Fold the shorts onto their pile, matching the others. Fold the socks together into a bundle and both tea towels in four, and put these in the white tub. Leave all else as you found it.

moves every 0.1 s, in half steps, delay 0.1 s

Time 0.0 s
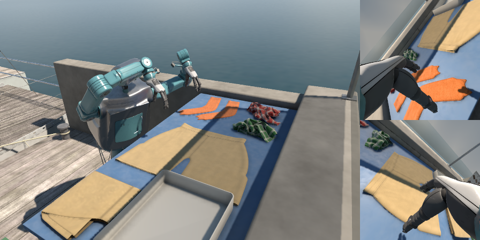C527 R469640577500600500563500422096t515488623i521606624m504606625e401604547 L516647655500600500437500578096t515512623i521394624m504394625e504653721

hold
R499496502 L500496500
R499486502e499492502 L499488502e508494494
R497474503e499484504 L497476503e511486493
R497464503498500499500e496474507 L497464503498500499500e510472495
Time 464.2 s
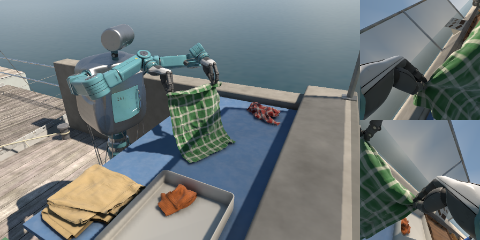C527 R486605528526586455563450440000t515540624i522551626m503547624e409590510 L539605559526586455466552579000t514463624i522451625m505451625e519605667

R484534525507500504500e501488504 L486536527507500504500
R486534525505500504500e504488507 L484536525507500504500
R486532527505500504500e503482509 L484532525505500504500
R486532527507500504500e503482509 L486532525505502504500
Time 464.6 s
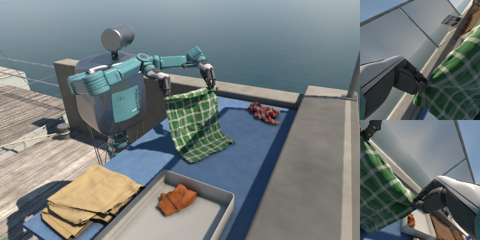C527 R482613534524588459564454438000t515540624i522551626m503547624e409587511 L536613565523588459465547581000t514463624i522451625m505451625e519607672

R486534525507500504500e502484507 L486534525507502504500
R487534523507500504500e503482509 L486534525509500505500
R487534523509500505500e501480511 L485534523509500505500
R487532523509500505500e502482509 L487534523507500504500
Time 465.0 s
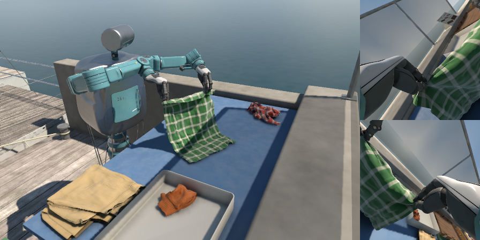C527 R479620539521591463565459436000t515540624i522551626m503547624e410583513 L532620570520591463464542583000t514463624i522451625m505451625e518609677

R487534523509500505500e506484514 L487536523507500504500
R489536524507500504500e508484515 L489536522509500505500
R487536521507500504500e506482514 L487536521509500505500
R488536519509500505500t505534482e503486509 L487534521509500505500
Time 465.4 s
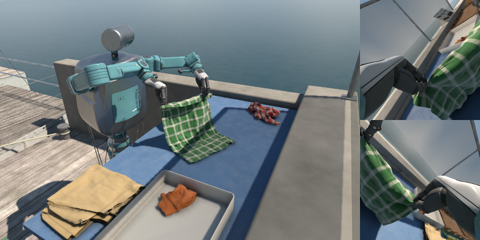C527 R476627544518593469566465434000t515540624i522551626m503547624e411579516 L529627575517593469463536586000t514463624i522451625m505451625e517610681

R487538521509500505500e508500507 L487536521507500504500
R489538522509500505500 L490538520507500504500
R490534518507500504500 L490534518507500504500
R491530516505500504500 L489530516507500504500
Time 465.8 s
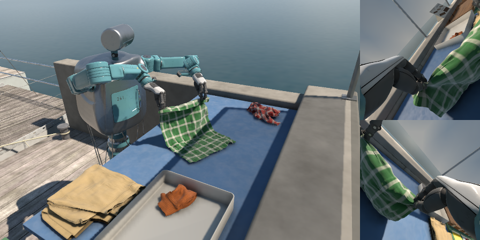C527 R473636549515596475567472432000t515540624i522551626m503547624e413580517 L527636580514596474461529588000t514463624i522451625m505451625e515612686

R492524512505500504500 L492526512505500504500
R495520511505500504500 L495520509505500504500
R496516507 L496516507
R496512505502500501500 L496512505
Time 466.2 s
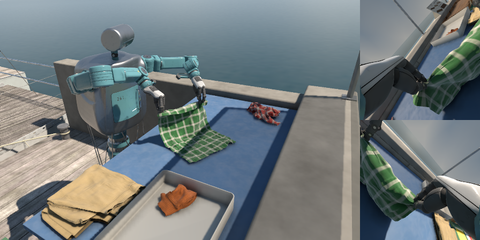C527 R472641552513597478568476431000t515540624i522551626m503547624e415582517 L525641583512597478461525588000t514463624i522451625m505451625e515613687

hold
hold
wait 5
R505500497 L502500499
R508502494 L505502497502500501500
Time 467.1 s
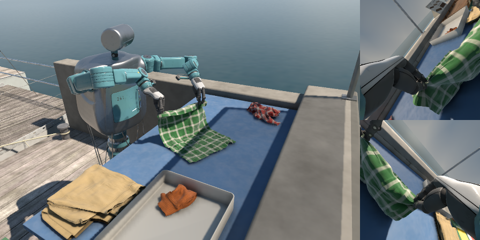C527 R471642553512597479568476431000t515540624i522551626m503547624e415583517 L525642583512597478461524589000t514463624i522451625m505451625e515613687

R511502491502500501500 L507502496
R514502488 L510502495
R520504483502498501500 L512504493502498501500
R523506480502498501500 L516506490
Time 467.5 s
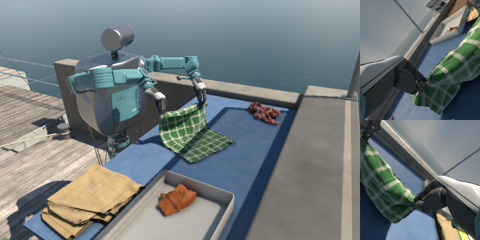C527 R473643551512597480568477430000t515540624i522551626m503547624e415584517 L526643583511597479461524589000t514463624i522451625m505451625e515613686

R526508476502498499500e492504491 L518508489501498502500
R528510475504498499500e493504494 L520510487501496502500
R530512476 L520512487
R528512475504498499500 L520512487502498501500
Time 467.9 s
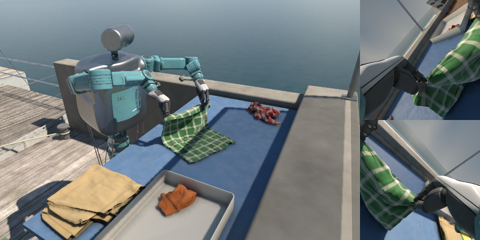C527 R479644546512598482569479431000t515540624i522551626m503547624e413585515 L530644580510598481458522588000t514463624i522451625m505451625e516614683

R526514475 L523514486503498503500
R526514475504498499500 L523514486501496502500
R526516475 L521514485501496502500
R525514474502498499500 L521516485
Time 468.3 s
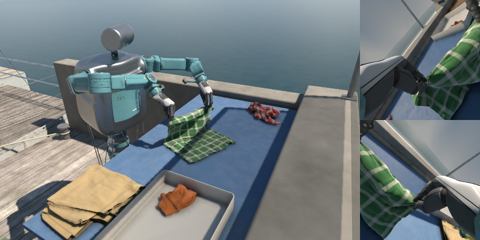C527 R486648540512598485570481431000t515540624i522551626m503547624e412589513 L535648577509598482456520588000t514463624i522451625m505451625e517616679

R524516476502498499500 L521516485502498501500
R524518476504498501500 L521518485502496501500
R522518475504498501500 L521518485503496503500
R522518475504498501500e501508498 L522518484503498503500
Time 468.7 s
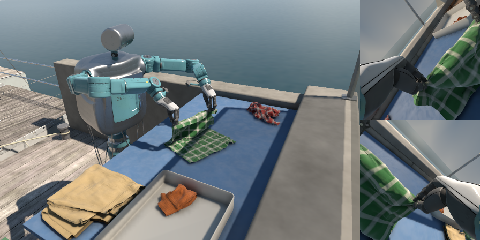C527 R491651535512599488571483432000t515540624i522551626m503547624e412593512 L539651574508598484454518587000t514463624i522451625m505451625e518617674

R520520477503500503500 L520520481504498501500
R520520477503498503500 L519522479504496501500
R520524477503498503500 L518524476506496502500e503500468
R518526474503498503500 L518526476506496502500
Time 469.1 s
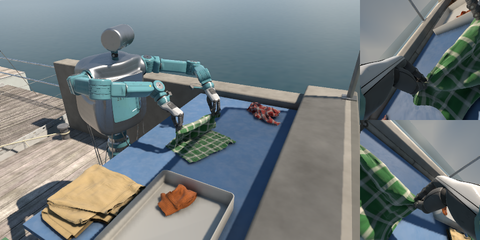C527 R495655531510599490572486432000t515540624i522551626m503547624e413594512 L543655571507599487452515587000t514463624i522451625m505451625e518619670

R516530475503498503500 L518528474503496503500
R516530475503498503500 L516528474503496503500
R515528477505498504500 L514530473506496502500
R517528478505498504500 L516530474506496502500
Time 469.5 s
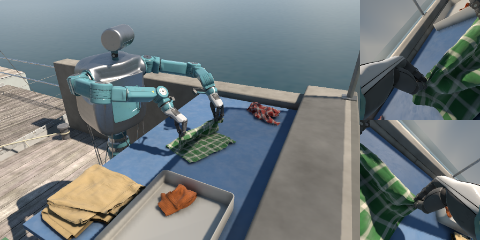C527 R498661526508599493573489433000t515540624i522551626m503547624e413599511 L547661565505599490449511586000t514463624i522451625m505451625e519620662

R518530476503498503500 L518530476504496501500
R517530478503498503500 L517530478503496503500
R518528476503500503500 L516530475503498503500
R518528474503500503500e512514510 L516528474504498501500
